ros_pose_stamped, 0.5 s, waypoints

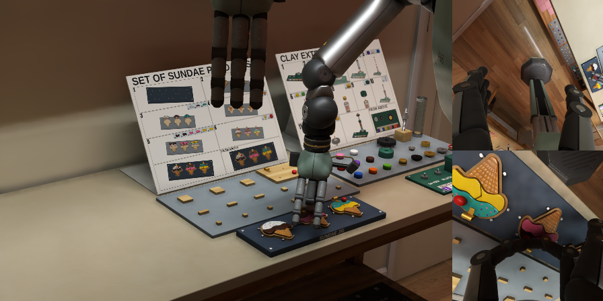R 279 -446 31, 1 4 -100, 19 98 4, 0, tips 0 -9 126, 23 97 134, 0 5 128, -23 97 133. L 448 187 507, 0 0 -100, 0 -100 0, 126, tips 0 76 145, 23 -74 147, 0 -74 147, -23 -74 147. Base. Camera 434 1120 765, 3 -93 -36, -100 -4 4
right_pose: {position: {x: 0.2789, y: -0.4460, z: 0.0311}, orientation: {x: 0.094, y: 0.995, z: 0.021, w: 0.003}}
right_gripper: {position: 0.0000}
right_thumb: {thumb_x: 0.0000, thumb_y: -0.0086, thumb_z: 0.1260}
right_index: {index_x: 0.0230, index_y: 0.0973, index_z: 0.1335}
right_middle: {middle_x: 0.0000, middle_y: 0.0049, middle_z: 0.1279}
right_ring: {ring_x: -0.0230, ring_y: 0.0974, ring_z: 0.1334}
left_pose: {position: {x: 0.4477, y: 0.1872, z: 0.5073}, orientation: {x: 1.000, y: 0.001, z: -0.001, w: 0.000}}
left_gripper: {position: 0.1261}
left_thumb: {thumb_x: 0.0000, thumb_y: 0.0757, thumb_z: 0.1449}
left_index: {index_x: 0.0230, index_y: -0.0740, index_z: 0.1466}
left_middle: {middle_x: 0.0000, middle_y: -0.0740, middle_z: 0.1466}
left_ring: {ring_x: -0.0230, ring_y: -0.0740, ring_z: 0.1466}
base: {forward: 0.0000, left: 0.0000, turn_left: 0.000}

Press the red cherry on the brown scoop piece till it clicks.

right_pose: {position: {x: 0.2776, y: -0.4454, z: 0.0128}, orientation: {x: 0.093, y: 0.995, z: 0.022, w: 0.001}}
right_thumb: {thumb_x: 0.0000, thumb_y: -0.0078, thumb_z: 0.1286}
right_index: {index_x: 0.0230, index_y: 0.0981, index_z: 0.1328}
right_middle: {middle_x: 0.0000, middle_y: 0.0025, middle_z: 0.1295}
right_ring: {ring_x: -0.0230, ring_y: 0.0974, ring_z: 0.1331}
left_pose: {position: {x: 0.4485, y: 0.1872, z: 0.5071}, orientation: {x: 1.000, y: 0.001, z: -0.001, w: 0.000}}
